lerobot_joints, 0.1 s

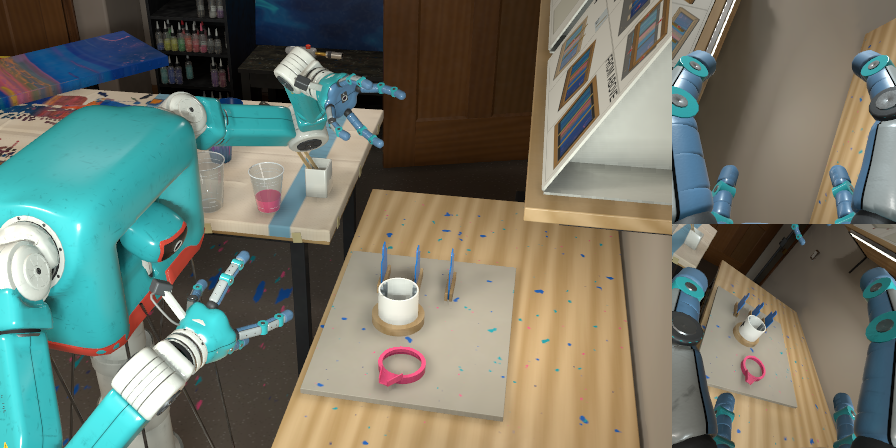R joints 20 38 18 121 115 -76 59, 383 -230 1177, 19 98 -7, 98 -19 -5, 126, tips 0 -73 123, 72 0 123, 0 72 123, -72 0 123. L joints 44 55 0 137 -125 67 -72, 464 207 1287, 84 -54 -11, -54 -79 -29, 120, tips 0 67 124, 67 0 124, 0 -67 124, -67 0 124. Torso joints 472. Base. Camera 810 -1134 1907, -26 81 -52, 96 28 -2
{"right_j1.pos": 20.3, "right_j2.pos": 38.2, "right_j3.pos": 17.8, "right_j4.pos": 120.6, "right_j5.pos": 115.4, "right_j6.pos": -76.5, "right_j7.pos": 59.3, "right_grip.pos": 100, "right_thumb_x.pos": 0.0, "right_thumb_y.pos": -72.6, "right_thumb_z.pos": 123.2, "right_index_x.pos": 72.4, "right_index_y.pos": 0.0, "right_index_z.pos": 123.3, "right_middle_x.pos": 0.0, "right_middle_y.pos": 72.4, "right_middle_z.pos": 123.3, "right_ring_x.pos": -72.4, "right_ring_y.pos": 0.0, "right_ring_z.pos": 123.3, "left_j1.pos": 44.1, "left_j2.pos": 55.4, "left_j3.pos": -0.4, "left_j4.pos": 136.7, "left_j5.pos": -125.4, "left_j6.pos": 67.4, "left_j7.pos": -72.0, "left_grip.pos": 95, "left_thumb_x.pos": 0.0, "left_thumb_y.pos": 66.8, "left_thumb_z.pos": 123.5, "left_index_x.pos": 66.8, "left_index_y.pos": 0.0, "left_index_z.pos": 123.6, "left_middle_x.pos": 0.0, "left_middle_y.pos": -66.7, "left_middle_z.pos": 123.6, "left_ring_x.pos": -66.8, "left_ring_y.pos": 0.0, "left_ring_z.pos": 123.6, "t1.pos": 472.0, "forward.pos": 0.0, "left.pos": 0.0, "turn_left.pos": 0.0}

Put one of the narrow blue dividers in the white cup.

{"right_j1.pos": 20.3, "right_j2.pos": 38.2, "right_j3.pos": 17.8, "right_j4.pos": 120.7, "right_j5.pos": 115.4, "right_j6.pos": -76.5, "right_j7.pos": 59.3, "right_grip.pos": 100, "right_thumb_x.pos": 0.0, "right_thumb_y.pos": -72.5, "right_thumb_z.pos": 123.2, "right_index_x.pos": 72.3, "right_index_y.pos": 0.0, "right_index_z.pos": 123.3, "right_middle_x.pos": 0.0, "right_middle_y.pos": 72.3, "right_middle_z.pos": 123.3, "right_ring_x.pos": -72.3, "right_ring_y.pos": 0.0, "right_ring_z.pos": 123.3, "left_j1.pos": 40.2, "left_j2.pos": 54.7, "left_j3.pos": 3.1, "left_j4.pos": 134.4, "left_j5.pos": -116.8, "left_j6.pos": 67.6, "left_j7.pos": -68.6, "left_grip.pos": 81, "left_thumb_x.pos": 0.0, "left_thumb_y.pos": 57.8, "left_thumb_z.pos": 123.5, "left_index_x.pos": 55.8, "left_index_y.pos": 0.0, "left_index_z.pos": 123.6, "left_middle_x.pos": 0.0, "left_middle_y.pos": -55.8, "left_middle_z.pos": 123.6, "left_ring_x.pos": -55.8, "left_ring_y.pos": 0.0, "left_ring_z.pos": 123.6, "t1.pos": 472.0, "forward.pos": 0.1, "left.pos": 0.0, "turn_left.pos": 0.0}
